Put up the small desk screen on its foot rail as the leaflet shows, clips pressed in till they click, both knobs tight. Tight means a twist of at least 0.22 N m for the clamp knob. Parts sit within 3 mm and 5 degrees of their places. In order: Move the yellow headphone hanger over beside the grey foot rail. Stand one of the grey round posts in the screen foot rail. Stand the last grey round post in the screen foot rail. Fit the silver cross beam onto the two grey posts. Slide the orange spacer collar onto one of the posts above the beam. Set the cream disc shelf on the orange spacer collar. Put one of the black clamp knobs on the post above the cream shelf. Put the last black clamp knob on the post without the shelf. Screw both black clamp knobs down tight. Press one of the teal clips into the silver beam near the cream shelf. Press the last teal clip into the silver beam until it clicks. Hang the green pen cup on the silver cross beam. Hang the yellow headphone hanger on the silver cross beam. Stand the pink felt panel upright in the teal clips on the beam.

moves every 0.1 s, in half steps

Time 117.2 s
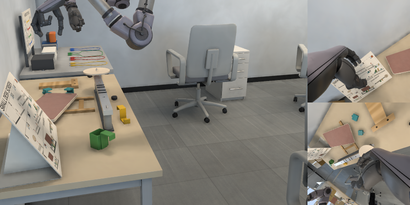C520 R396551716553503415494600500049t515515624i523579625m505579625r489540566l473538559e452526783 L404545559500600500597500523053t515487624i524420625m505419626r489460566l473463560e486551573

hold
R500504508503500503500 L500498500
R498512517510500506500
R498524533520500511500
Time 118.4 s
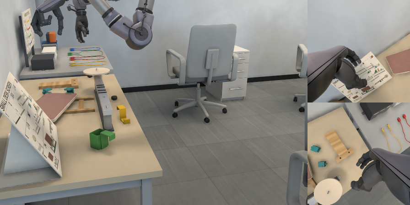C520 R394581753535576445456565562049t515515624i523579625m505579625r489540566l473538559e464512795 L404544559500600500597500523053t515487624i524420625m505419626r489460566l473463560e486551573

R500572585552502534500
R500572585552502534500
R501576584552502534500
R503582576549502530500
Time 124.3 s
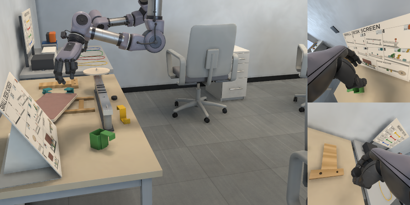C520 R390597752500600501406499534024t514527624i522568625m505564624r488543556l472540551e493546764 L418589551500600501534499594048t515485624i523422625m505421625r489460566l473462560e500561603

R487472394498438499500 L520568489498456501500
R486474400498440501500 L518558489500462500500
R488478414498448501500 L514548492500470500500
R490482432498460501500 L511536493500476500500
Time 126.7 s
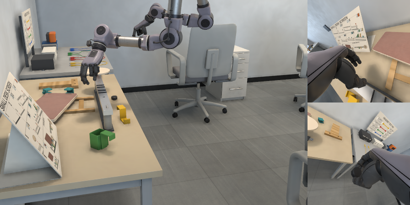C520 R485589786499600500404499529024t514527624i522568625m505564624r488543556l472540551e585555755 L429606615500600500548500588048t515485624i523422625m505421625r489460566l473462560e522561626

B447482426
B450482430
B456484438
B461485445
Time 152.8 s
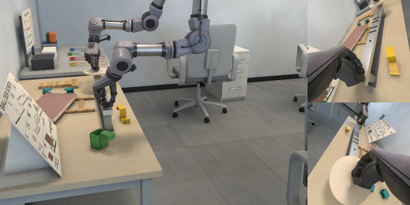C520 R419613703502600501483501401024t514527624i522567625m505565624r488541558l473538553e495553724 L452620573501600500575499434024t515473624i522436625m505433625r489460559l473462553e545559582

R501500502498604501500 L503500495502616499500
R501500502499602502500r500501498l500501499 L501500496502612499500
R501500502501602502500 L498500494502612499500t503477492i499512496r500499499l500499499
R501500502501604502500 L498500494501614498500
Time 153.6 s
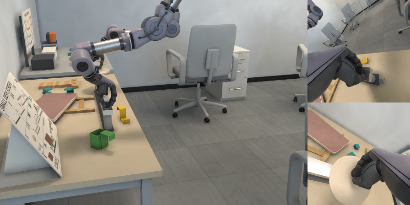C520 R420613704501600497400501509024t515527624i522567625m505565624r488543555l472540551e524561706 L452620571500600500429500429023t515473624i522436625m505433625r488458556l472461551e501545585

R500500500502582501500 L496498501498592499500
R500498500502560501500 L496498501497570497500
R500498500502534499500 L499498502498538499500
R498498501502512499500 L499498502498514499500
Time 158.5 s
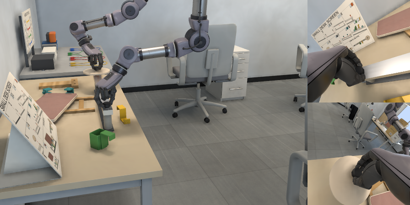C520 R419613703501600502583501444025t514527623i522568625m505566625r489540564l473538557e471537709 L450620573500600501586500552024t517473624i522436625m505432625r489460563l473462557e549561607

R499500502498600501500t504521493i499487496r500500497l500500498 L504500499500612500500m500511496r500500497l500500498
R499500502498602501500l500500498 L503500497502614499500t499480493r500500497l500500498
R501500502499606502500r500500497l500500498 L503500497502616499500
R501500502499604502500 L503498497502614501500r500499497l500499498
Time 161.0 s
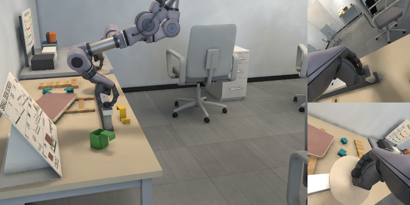C520 R420613703500600498406501534029t515524624i522569625m505566625r488542557l472539552e524560698 L451620571500600499412500453028t516475624i522434625m505430625r488457555l472460550e495542591

R501500502500414500500t500497500i500504500m500505500 L503500503500404500500t500503500i500496500m500496500
R498500501500396500500t500493500i501507500m500509500r500499504l500499503 L501500504500386500500t500506500i501491500m500493500r500501504l500502504
R498500501498390501500t500493501r500498506l500499505 L502500501500380500500t499507500i501491500m500495500r500501505l500501504
R498498501498388501500t500496501i500503500r500498506 L502500501502376501500t499504500i500495500m500498500r500501505l500501505
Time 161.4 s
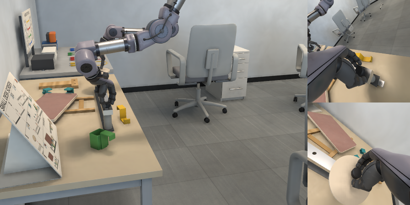C520 R419614704501600500406501466042t515519624i523576625m505575625r488541560l473539554e521561713 L452620572502600498468499405041t516481624i523426625m505424625r488458559l473461553e509549581

R500498500498388499500t500500501r500499505l500499504 L503500503502376501500r500501506l500501505
R499498498498390499500i500499500l500499503 L501500504502378501500r500501505
R498498501498386499500t500501500r500500502 L499500504501376502500t500499501r500501504l500501503
R500500500498388499500 L497502503501376504500
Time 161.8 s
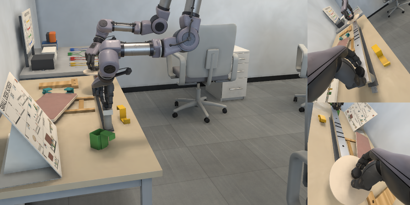C520 R419613703501600501460501408043t515518625i523575625m505576625r489540565l473538559e505556725 L452620572503600500555499416043t515482624i523425625m505424625r489460565l473462558e535557577

R500498500499390498500r500500501l500500501 L496502501499378504500
R499498498499390498500 L496500501499378502500
R499498498499392498500 L496498501499380502500
R499498498501394498500 L496500499497384503500
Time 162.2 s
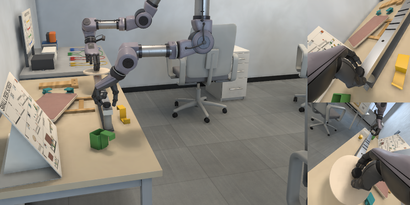C520 R419614704500600500537500407042t515518624i523575625m505576625r489540566l473538560e484547718 L451620573501600503599499488042t515482625i523425625m505424625r489460566l473462559e550561592

R501498498501394498500 L498500499496384501500
R501498498501398498500 L496500499496390501500
R503498497503404497500 L496500499496396499500
R503496497503414497500 L496500499496408499500
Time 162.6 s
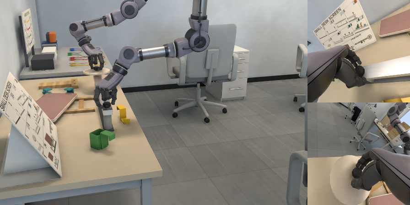C520 R419614703500600500586500449042t515518624i523575625m505576625r489540566l473538560e467533705 L451620573499600503583499556042t515482625i523425625m505424625r489460566l473462559e547561611

R503498497503442497500 L496498499496438499500
R502498499502476499500 L498498501496474499500
R502500501502494499500
hold
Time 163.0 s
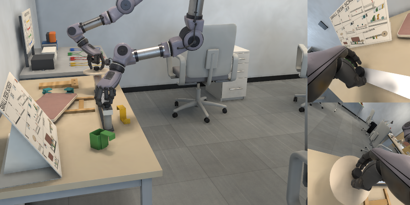C520 R420613703500600501598500480042t515518624i523575625m505576625r489540566l473538560e463528700 L450620573499600501556500583042t515482625i523425625m505424625r489460566l473462559e542560614

hold
hold
hold
Rt500502500i500498500m500498500 Lt500497500i500501501m500502501
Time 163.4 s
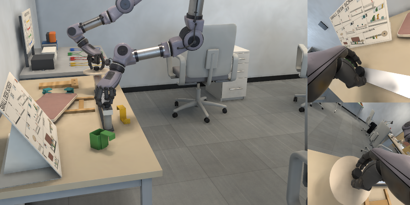C520 R419613703500600501598500480042t515518624i523575625m505576625r489540566l473538560e463527700 L450620573499600500556500583042t515482625i523425625m505424625r489460566l473462559e542560614

R499500498500502500500t500505500i500495500m500496500 L500500500500502500500t500495500i500504501m500504501
Lt500495500i500505500m500505500
R500500500500502500500t500505500i500495500m500496501 L500500500500502500500t500495500i499506500m500506500
R500500500500502500500t500504500i500495500m500496501 L500500500500502500500t500495500i499506500m500506500
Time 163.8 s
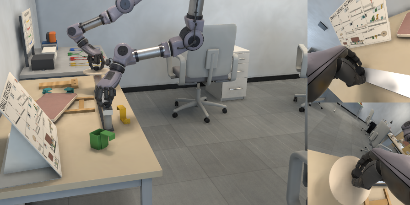C520 R419613703500600501598500479033t515523624i523570625m505572625r489540566l473538560e463527700 L450620573499600500557500582032t515476625i523430626m505430625r489460566l473462559e542560614

R500500500500504500500t500504500i500495500m500495500 L500500500500504500500t500495500i499506500m500505500
Rt500504500i500500499m500494500 L500500500500504500500t500500499i499507500m500500499
R500500500500506500500t500499500i500501500m500494500 L500500500500508500500t500498499i500502499m500502499
R500500500500524500500t500506499i500495499m500498499 L502500499500526500500t501488497i500505498m500507498r500500499l500500499
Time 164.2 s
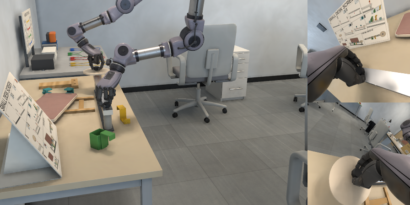C520 R419613703500600501597500477029t515525625i522569625m505568626r489540566l473538560e463528701 L450620573499600500559500580028t515475625i522434626m505431626r489460566l473462559e543560614

R501500502500546500500t501515496i499490498m500494497r500500498l500500498 L502502501500550500500t501480495i499508497m500510497r500500497l500500497
R499500504500572500500t502521494i499488498m500492496r500500497 L504502501500578500500t501480495i499509498m500510497
R499500502500590500500t503522493i499489497m500491496r500500497l500500497 L504500501502600499500t501478494i499510497m500511496r500500497l500500498
R499500502500602500500t504524492i499487496m500490496r500500497 L506500500502612499500t501476493i499511497m500512496r500500497l500500498
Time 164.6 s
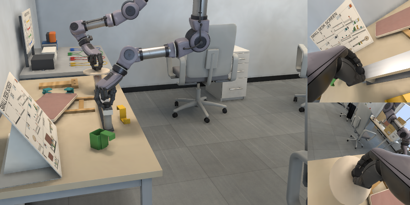C520 R419613703501600502575500434025t513527624i522568626m505566625r489540563l473538557e471538709 L451620573500600501592500539024t516473624i522435625m505433625r489460562l473462556e549561606

R501500502500602500500t505524492i499486496r500500497l500500498 L504500499500612500500t502474491i499513496m500513495l500500498
R501500502498602501500m500490496r500500497l500500498 L504500499501614502500r500500497l500500498
R501500502499602502500r500500497l500500498 L503500497502614499500l500499498
R501500502499604502500 L503500497502614499500r500499497l500499498
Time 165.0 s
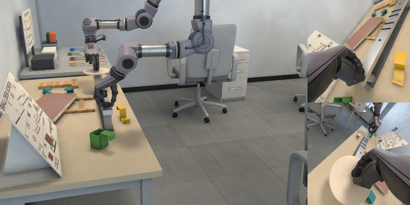C520 R419613703502600501512501401024t514528624i522568625m505566625r489540559l473538555e490550721 L452620573501600500592499460024t516473624i522435625m505433625r489460559l473462554e548560586

R501500502498606501500r500501498l500501498 L503500497502616499500
R501500502498604501500 L501500496502614499500
R501500502501602502500 L501500496502614499500t502475491r500499499l500499499
R501500502501602502500t505524492r500501499l500501498 L499500496501614498500
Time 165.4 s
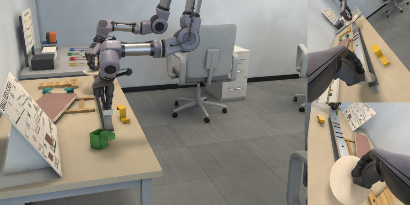C520 R419613704502600499442501419024t514528624i522568625m505565625r488541558l473538553e510558724 L452620572500600499533499406023t516472624i522435625m505433625r488459557l473461552e530555576

R501500502501606502500 L499500496501616498500
R501500502501606502500 L497500497501616498500t501475491r500499499l500499499
R500500500502604501500r500501499l500501499 L497500497499614498500
R500500500502604501500 L496500499498614499500
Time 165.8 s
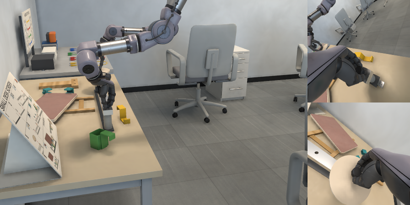C520 R420613704501600498402501481024t515527624i522568625m505565624r488542557l472539551e523561710 L452621571500600500453500412023t515472624i522435625m505432625r488457556l472460551e505547582

R500500500502600501500 L496498499498610499500
R500498500502584501500 L496498501499594498500
R500498500502560501500 L497498503499568498500
R498498501502532499500 L497498503498538499500
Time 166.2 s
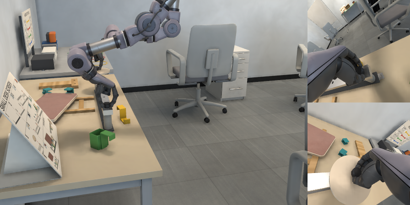C520 R420613704500600498407500536024t515527624i522568625m505565624r488543556l472540551e524560697 L452620571500600500411500455024t515473624i522436625m505433625r488457556l472460551e494541591

R498498501502512499500 L499500504498514499500
Rt503517495i499489497m500495498
Rt503520494 Lt502477493i499511497m500512496
Rt502516495i499491497 Lt502481495i499509498m500510497
R498498501500498500500t501506499i500497500m500498500 Lt501494499i500503499m500503499
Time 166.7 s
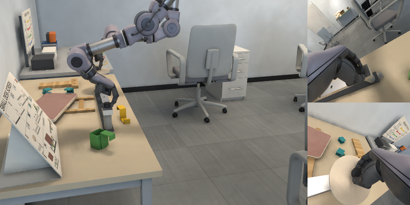C520 R420613703500600499411500545024t515527624i522568625m505565625r488543556l472540551e523559696 L451620571501600499406500465024t515473624i522436625m505433625r488457556l472460551e493541592

Rt500499500i500501500m500499500 L499500502500498500500t500500499i500499500m500499500
R498500501500498500500m500501500 L499500502500496500500t500500499
R498500501500492500500i500501500 L499500502500490500500i500499500m500499500
R500500500500466500500t501500500i500501500m500501500 L501500502500464500500t499500500i500499500m500499500
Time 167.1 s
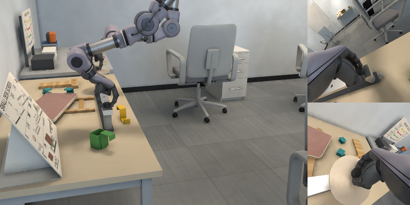C520 R420613704500600499409500542028t515524624i522569625m505566625r488543556l472540551e523560697 L451620571501600499408500461028t515476624i522434626m505431626r488457556l472460551e493541592

R501500502500440500500t500498500i500503500m500503500 L502500501500432500500t500502500i500497500m500497500
R499500502500414500500t500494500i501506500m500508500r500499503l500499502 L504500501500402500500t500506500i501492499m500494499r500501503l500501502
R500500500499400498500t500492500i501506500m500509500r500498506l500499504 L502500501501388502500t500507500i501490499m500493499r500501505l500501504
R500500500499394498500t500495500i500503500m500506500r500498506l500499504 L502500501501380502500t500504500i501494500m500496500r500501506l500501504
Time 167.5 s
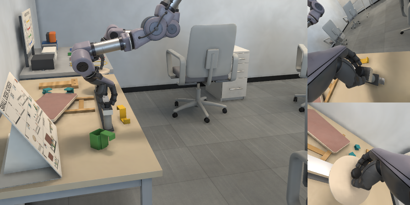C520 R419614704501600499401501487040t515519625i523575626m505574625r488541559l472539553e523561708 L452621571501600498448499415039t515480624i523427625m505426625r488458558l472461553e503546583

R500500500498390501500t500499500m500502500r500499506l500499505 L503500503502376501500r500501506l500501505
R500500500498392499500l500499504 L501500504502378501500r500501505l500501504
R498498501498390499500r500500503l500499504 L501500504502376501500l500501504
R498498501498390499500 L499500504502376501500r500501502
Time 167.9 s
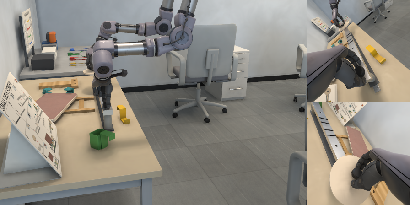C520 R419614703501600500440501420043t515518625i523575626m505576625r489540565l473538558e511558723 L452621572502600499535499406043t515482624i523424625m505424625r489460565l473462558e529555577

R501498502498392499500 L499500502501378504500
R500498500498392499500 L497500503501378504500
R500498500499392498500 L497500503499376502500
R499498498501396498500 L496498501499380502500
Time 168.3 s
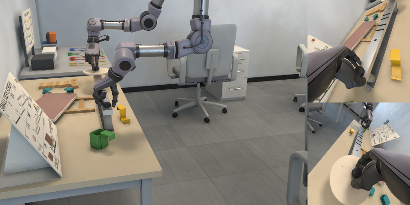C520 R419614703500600500513500401043t515518625i523575626m505576625r489540566l473538559e491551722 L451621573502600502594499467043t515482624i523424625m505424625r489460566l473462560e548560587

R499498498501396498500 L496498501499382502500
R501498498501396496500 L496500499496384501500
R501498498501398498500 L496500499496386501500
R502498499501406498500 L496498499496394501500
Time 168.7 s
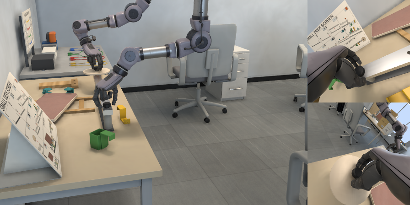C520 R419613703500600500577500436043t515518625i523575626m505576625r489540566l473538559e471538709 L451621573500600502587499549043t515482624i523424625m505424625r489460566l473462560e549561608

R504498499503420497500 L496498499496410501500
R503498497503444497500 L496500499496438501500
R502498499502474499500 L498500501496472499500
hold
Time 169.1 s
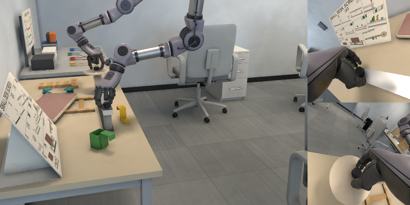C520 R419613703500600501596500471043t515518625i523575626m505576625r489540566l473538559e464529702 L450620572498600501557500582043t515482624i523424625m505424625r489460566l473462560e543560614

L502500501
Rt500501500i500499500 L498498499500500500500m500501500
Rt500505500i500495500m500496500 L498498499t500496500i500504500m500504500
R500500500502502499500i499495500 L500500500500502500500i500505500m500505500
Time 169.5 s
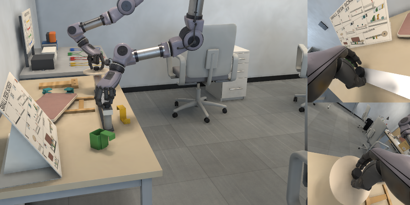C520 R419613703500600501596500472040t515519625i523574626m505575625r489540566l473538559e464530702 L450620572499600500556500583041t515481624i523425625m505426625r489460566l473462560e542560614

Rt500505500i499494500m500495500 Lt500496500i500505500m500505500
R500500500500502500500t500505500i499494500m500495500 L500500500500502500500t500496500i500505500m500505500
Rt500505500i499494500m500496500 L500500500500502500500i500505500m500505500
R500500500500502500500t500505500i500499500m500496501 L502500499500504500500t500497500i500505500m500501500
